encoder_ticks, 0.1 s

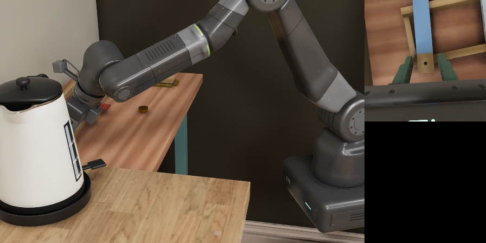R joints -7 44 67 -27 46 53, 758 -44 36, 45 -28 -85, -51 -86 0, 46. Torso joints 308. Camera 743 1129 620, -20 -88 -44, -97 23 -2
1966,2549,2806,1739,2576,2651,46,308

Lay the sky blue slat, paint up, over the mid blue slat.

1966,2550,2808,1738,2573,2652,46,308
